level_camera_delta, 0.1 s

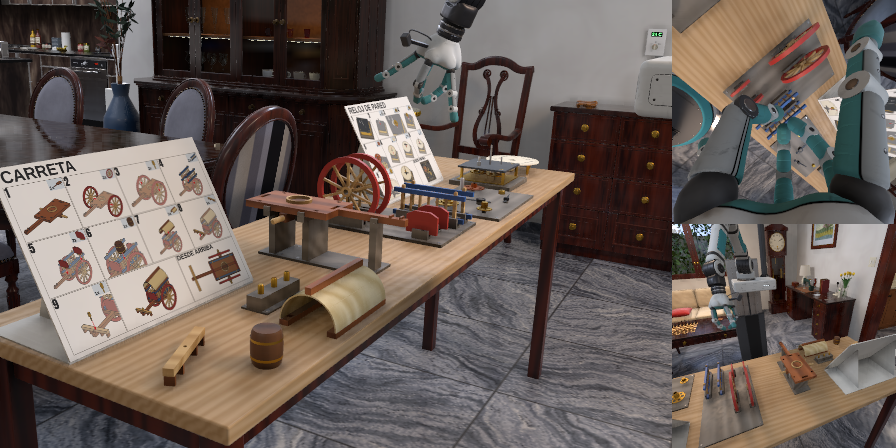R 198 150 1631, -33 93 19, 49 0 87, 10, tips 0 -14 143, 102 -33 139, 7 10 143, -8 10 143, -103 -34 138. Base. Camera 1276, 1 27 96, 100 -3 0

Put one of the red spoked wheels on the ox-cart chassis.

R498501500500500500514t500494504i507497494m504506504r496506504l495499496 B534510500
